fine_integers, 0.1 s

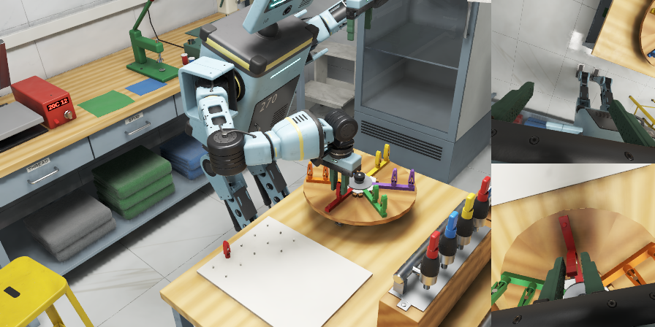R 479 -230 129, 0 0 -100, -99 11 0, 24. L 276 256 400, 0 0 -100, 0 -100 0, 110. Base. Camera 1044 -1263 1023, -55 62 -56, 78 61 -8
47892,-22993,12947,20994,-23366,-48,2355,27569,25650,39998,31397,14,24,11000,0,0,0

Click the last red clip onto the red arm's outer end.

47987,-23099,14547,20991,-23364,-55,2354,27650,25659,39955,31399,23,10,11000,8,-17,-1
